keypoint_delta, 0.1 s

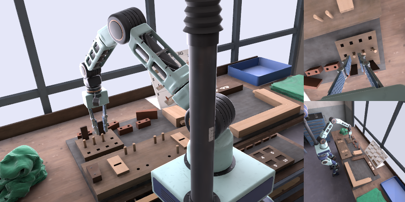R -272 629 1070, 0 100 0, -87 0 -49, 28. Base. Camera 731, -3 43 90, 100 7 0

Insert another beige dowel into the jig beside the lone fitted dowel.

R500502500498500502498500502 B500500500
